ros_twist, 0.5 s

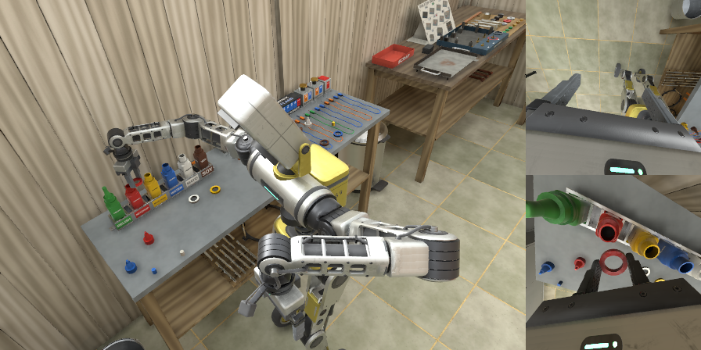R 412 -569 188, 0 1 -100, -69 -73 -1, 45. L 302 317 360, 0 0 -100, 0 -100 0, 110. Base. Camera 493 656 1095, -36 -67 -65, -83 54 -9

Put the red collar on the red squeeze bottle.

right_twist: {linear: {x: 0.052, y: -0.050, z: -0.001}, angular: {x: 0.00, y: 0.00, z: 0.00}}
right_gripper: {position: 0.039}
left_twist: {linear: {x: 0.000, y: 0.000, z: 0.000}, angular: {x: 0.00, y: 0.00, z: 0.00}}
left_gripper: {position: 0.110}
cmd_vel: {linear: {x: 0.000, y: 0.000}, angular: {z: 0.000}}
